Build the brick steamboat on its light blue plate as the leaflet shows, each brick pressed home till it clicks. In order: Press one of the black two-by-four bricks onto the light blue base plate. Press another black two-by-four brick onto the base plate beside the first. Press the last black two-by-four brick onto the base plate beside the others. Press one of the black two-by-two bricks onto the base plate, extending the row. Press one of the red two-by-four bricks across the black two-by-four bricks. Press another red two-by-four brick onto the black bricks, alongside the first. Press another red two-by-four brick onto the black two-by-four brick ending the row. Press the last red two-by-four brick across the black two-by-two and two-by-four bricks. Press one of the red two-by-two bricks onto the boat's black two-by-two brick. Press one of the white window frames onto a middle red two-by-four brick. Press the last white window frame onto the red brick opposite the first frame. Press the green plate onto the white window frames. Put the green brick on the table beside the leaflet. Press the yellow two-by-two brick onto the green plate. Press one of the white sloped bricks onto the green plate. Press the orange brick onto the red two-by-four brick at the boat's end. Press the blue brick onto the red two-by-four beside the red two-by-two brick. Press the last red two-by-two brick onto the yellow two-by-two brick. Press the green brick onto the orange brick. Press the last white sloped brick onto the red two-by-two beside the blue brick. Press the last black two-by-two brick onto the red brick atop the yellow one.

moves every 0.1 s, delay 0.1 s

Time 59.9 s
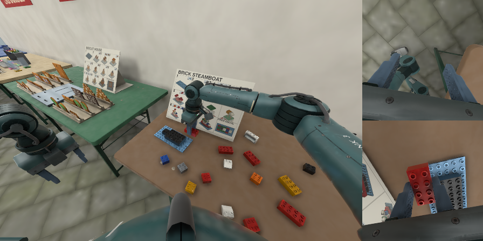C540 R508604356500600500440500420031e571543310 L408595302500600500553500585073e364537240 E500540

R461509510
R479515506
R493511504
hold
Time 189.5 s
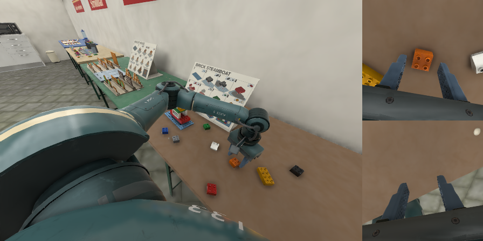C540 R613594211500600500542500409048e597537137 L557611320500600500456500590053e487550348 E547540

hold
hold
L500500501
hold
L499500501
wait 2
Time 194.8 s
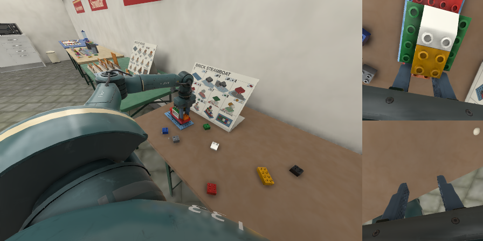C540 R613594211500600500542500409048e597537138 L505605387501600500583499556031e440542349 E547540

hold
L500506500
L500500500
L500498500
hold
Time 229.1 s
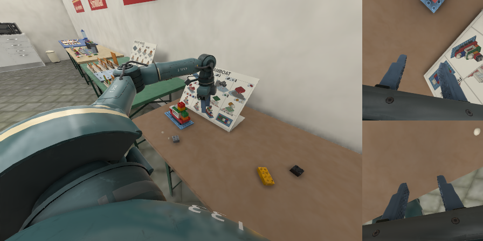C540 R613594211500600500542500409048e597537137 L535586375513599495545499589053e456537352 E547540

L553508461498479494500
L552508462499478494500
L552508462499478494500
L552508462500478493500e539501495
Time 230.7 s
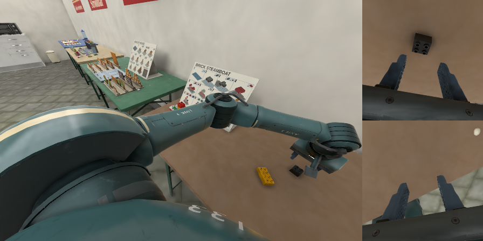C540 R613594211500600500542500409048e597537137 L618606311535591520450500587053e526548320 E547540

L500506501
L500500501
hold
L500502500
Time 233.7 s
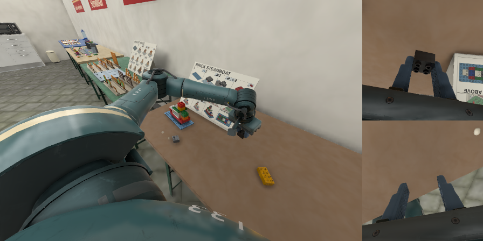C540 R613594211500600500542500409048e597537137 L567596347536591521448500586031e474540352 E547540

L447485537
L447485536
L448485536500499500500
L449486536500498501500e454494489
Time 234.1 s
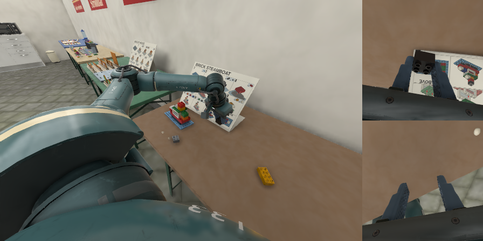C540 R613594211500600500542500409048e597537137 L544590363535591522447500585031e449538351 E547540

L448486536500498501500e458495484
L448486535500498500500e461497483
L448486535e467499484
L450485535e472499485
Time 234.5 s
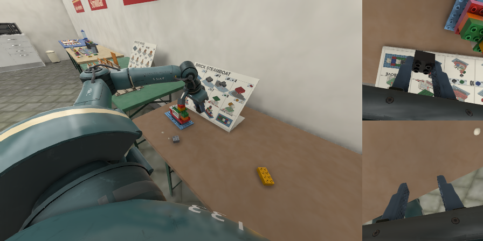C540 R613594210500600500542500409048e597537137 L522584378534591523444500583031e430537345 E547540

L453488533e478499487
L465498524
L479508514500499501500
L492508506
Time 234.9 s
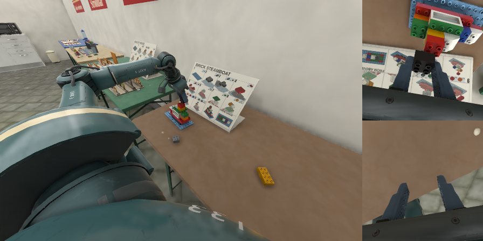C540 R613594211500600500542500409048e597537137 L503580392535591523444500583031e420537339 E547540

hold
L500500500
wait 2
L500501500
L500502500
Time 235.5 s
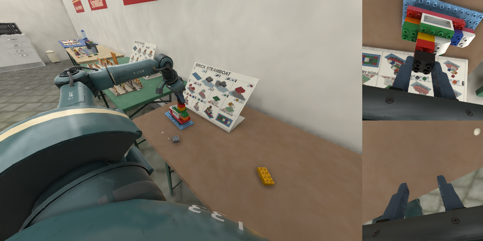C540 R613594210500600500542500409048e597537137 L501582394533591523443500582031e419537339 E547540

L500504500
L500506500
L500510500
L500513499
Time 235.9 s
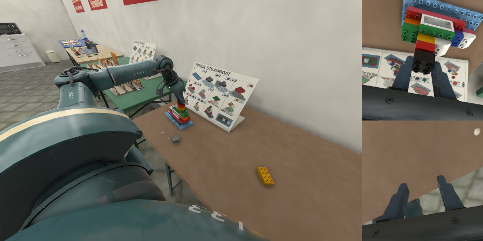C540 R613594211500600500542500409048e597537137 L501583394534591523443500582031e419537339 E547540

L500514499
hold
hold
L500506499
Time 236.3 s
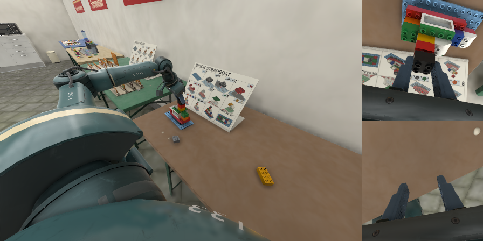C540 R613594211500600500542500409048e597537138 L501583394535590524443500582031e419537339 E547540

L500500499
L500498499
hold
hold
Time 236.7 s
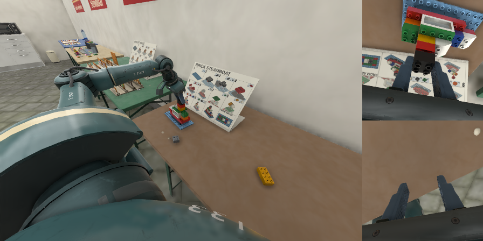C540 R613594210500600500542500409048e597537137 L501583393533591523443500582031e419537339 E547540

hold
L500496500
L501494500
L501496500
hold
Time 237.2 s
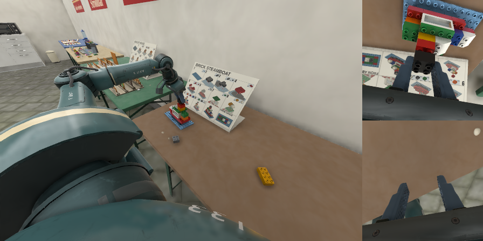C540 R613594211500600500542500409048e597537137 L501581393533591523443500582031e420537339 E547540

hold
L500502500
L500504500
L500505500
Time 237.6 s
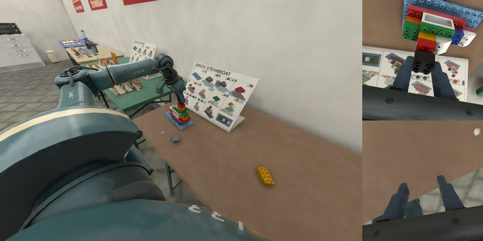C540 R613594211500600500542500409048e597537137 L501582394533591523443500582031e420537339 E547540

L500506500
L500509499
L500512499
L499513499
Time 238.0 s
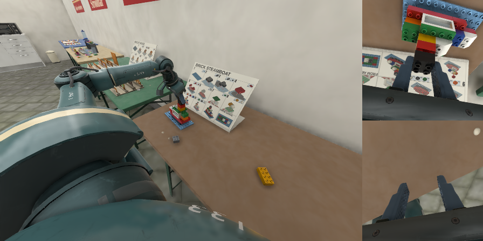C540 R613594211500600500542500409048e597537137 L501583394534591524443499582031e419537339 E547540

hold
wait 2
L500505500
L500499500
L500498499
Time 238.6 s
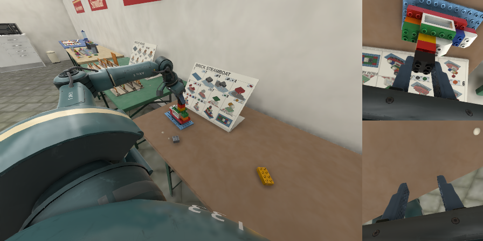C540 R613594211500600500542500409048e597537137 L501583394534591525443499582031e419537339 E547540

hold
L500499500
hold
hold
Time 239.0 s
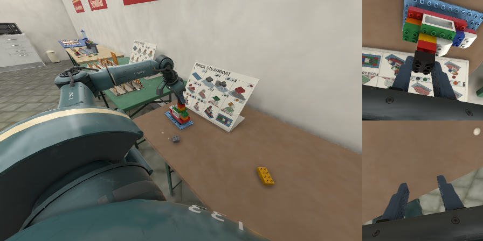C540 R613594211500600500542500409048e597537137 L501583393533591523443500582031e420537339 E547540

L499500499
L499501499
L499502500
L499504500
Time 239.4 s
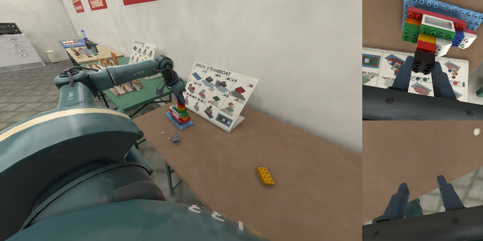C540 R613594211500600500542500409048e597537137 L501583393534591523443500582031e419537339 E547540

L499508500
L500513500
L500512500
hold
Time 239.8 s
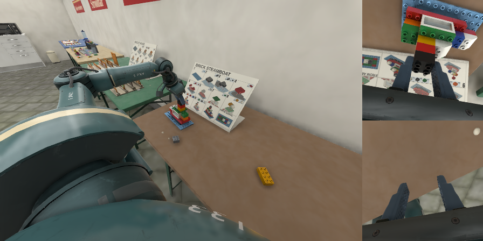C540 R613594211500600500542500409048e597537137 L501584394534591524443500582031e419538339 E547540

hold
L500511500
hold
L500506500
L500501500498500501510
L500500500
L500499500
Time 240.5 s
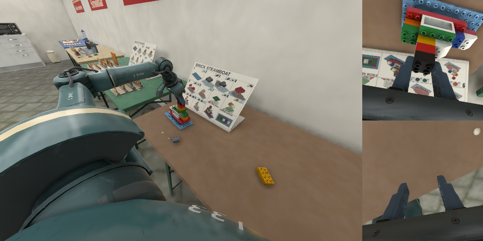C540 R613594211500600500542500409048e597537137 L501584393534591523443500582034e419538338 E547540

hold
hold
hold
L500487501
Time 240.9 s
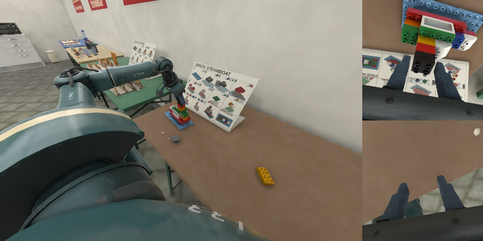C540 R613594211500600500542500409048e597537137 L501584393534591523443500582041e419538339 E547540

L496474503
L482469511
L466472522
L455484530
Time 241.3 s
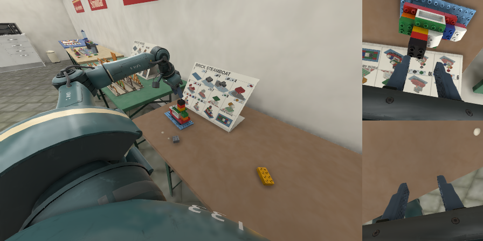C540 R613594211500600500542500409048e597537137 L496574397534591523443500582041e419537338 E547540

L450498534
L449504534
L451504532
L461503525
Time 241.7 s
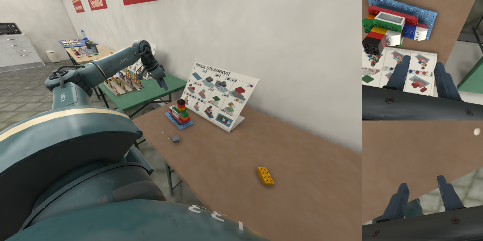C540 R613594210500600500542500409048e597537137 L475572411534591523443501582041e416537336 E547540

L473503518
L487502510
hold
hold
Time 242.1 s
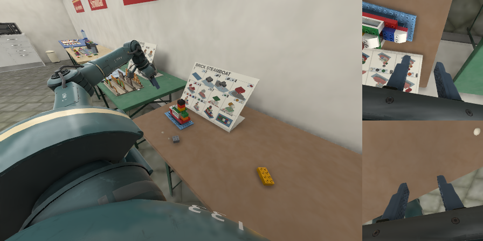C540 R613594210500600500542500409048e597537137 L465573418534591523443500582041e417537337 E547540

hold
hold
hold
hold
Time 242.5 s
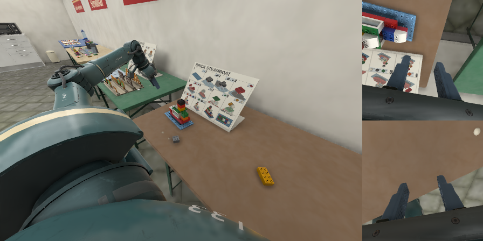C540 R613594210500600500542500409048e597537137 L465573418534591523443500582041e417537337 E547540

hold
hold
hold
hold
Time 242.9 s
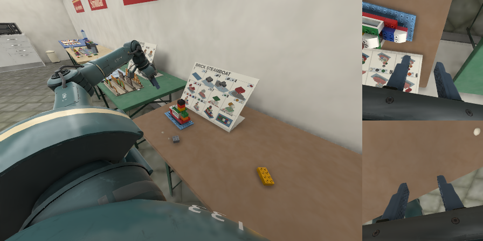C540 R613594211500600500542500409048e597537137 L465573418534591523443500582041e417537337 E547540

done
